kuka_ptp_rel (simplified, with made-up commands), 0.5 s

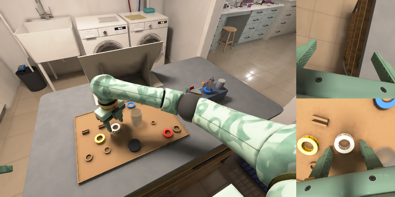R joints 69 11 -65 78 101 -124 73, 526 -46 46, -1 0 -100, 48 -88 0, 55. L joints 28 67 -26 121 80 -92 67, 476 363 80, 42 0 -91, 0 -100 0, 110. Torso joints 287. Base. Head -25 44. Camera 161 -35 526, 65 -30 -70, -42 -91 0

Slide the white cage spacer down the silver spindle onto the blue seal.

R: PTP_REL {A1 -2.18, A2 -1.11, A3 0.09, A4 -2.75, A5 -4.56, A6 3.39, A7 -3.76}
